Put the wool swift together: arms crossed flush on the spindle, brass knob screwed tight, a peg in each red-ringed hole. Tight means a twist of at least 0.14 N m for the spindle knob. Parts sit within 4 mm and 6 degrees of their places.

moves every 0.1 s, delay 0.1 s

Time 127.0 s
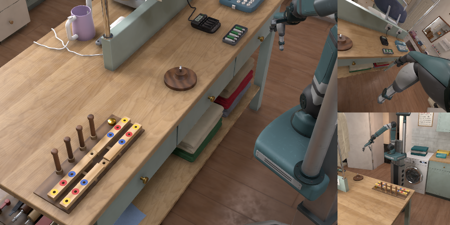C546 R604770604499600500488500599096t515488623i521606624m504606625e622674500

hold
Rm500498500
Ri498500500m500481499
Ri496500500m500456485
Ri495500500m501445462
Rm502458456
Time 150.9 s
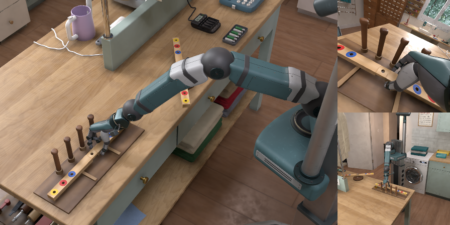C546 R438838526481594470416500554019t515523625i515571626m507544575e540732520

Rt500506500i500493500
Rt500502499i500497499
Rt501515496i502485496m500500498
Rt503528490i505473489m500500497
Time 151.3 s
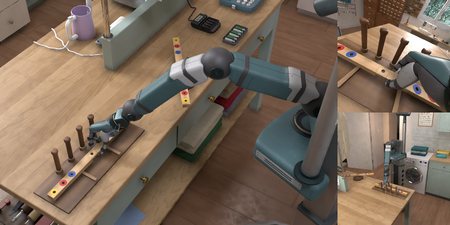C546 R438838526481594470416500554014t515526625i515566626m507544574e540732520

Rt504537485i506466484m500500497
Rt504535485m500500497
R500500500t504536485i503466484m500500497
Rt506535485m500500497
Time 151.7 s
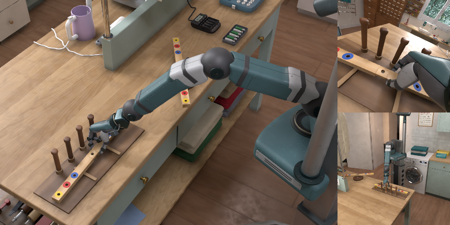C546 R438838526481594470416500554012t514528624i517566625m507544570e540732520

Rm500500497
hold
Rm500500497
hold
R501495500m500500497
R501487501
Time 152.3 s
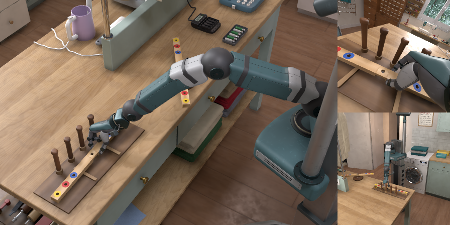C546 R438838526481594470416500554012t514528624i517566626m507544566e540732520

R505476504500501500500
R512467510500502500500t506535485m500501498
R519460515499503501500
R525457519499505501500
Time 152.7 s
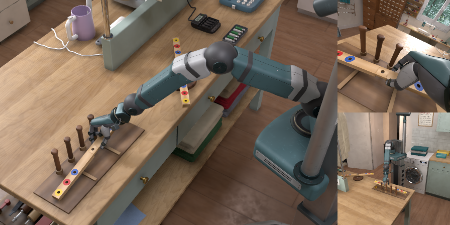C546 R441828528480594471417500555012t515528624i516566626m507544563e545721521

R528458522499505500500
R530460524499506500500
R531464528499507500500
R533468532499508501500
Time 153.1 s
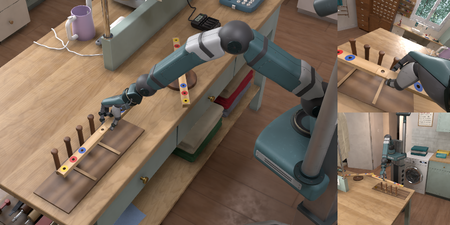C546 R452811537477593471421500562012t515528624i516566626m507545563e556705524

R534475537499509501500
R534483540499509500500
R534491543499510500500
R534496544499511501500
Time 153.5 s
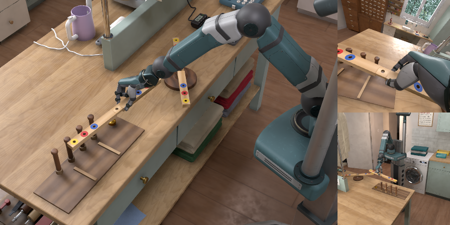C546 R466802553472592473430500571012t515528624i516566626m507545563e566696529

R535499545499511501500
R535500546499511500500
R534500546499511501500
R534502546500511501500
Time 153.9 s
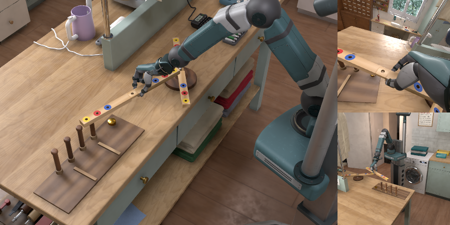C546 R479802571467592477442500581012t515528624i516566626m507545563e573693534

R534504546500511501500t507535485i505466484
R534505546499512501500
R535508545499512501500
R534509545500512501500
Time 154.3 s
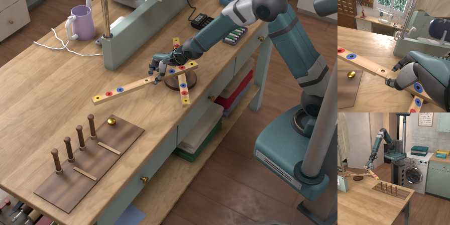C546 R492804589462591482456500590013t518528624i515565625m507545563e577693541

R534511545500511501500
R534513544500511501500
R534515544500511501500t501535485
R533516544500511501500
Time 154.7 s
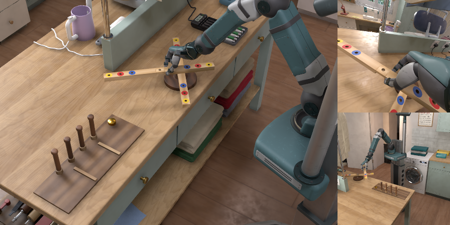C546 R505809607458590488471500596013t519528624i515565625m507545563e580695549

R532518542500511501500
R531518540500510501500
R527516535500509500500
R522513528500507500500
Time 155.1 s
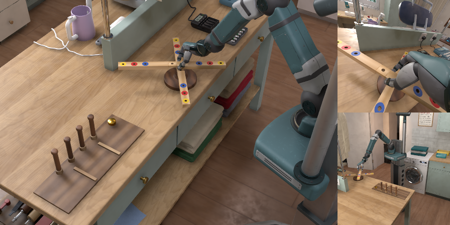C546 R518816624456590493485500599013t519528624i515565625m507545563e582701559

R516509519500505500500
R510505513t501535485
R506503507
R503501503501501500500
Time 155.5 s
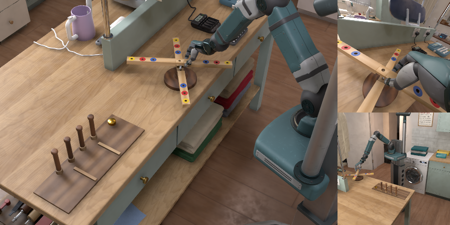C546 R523819631456590496491500600013t518528624i515565625m507545563e583703562

hold
hold
Rt500535485
hold
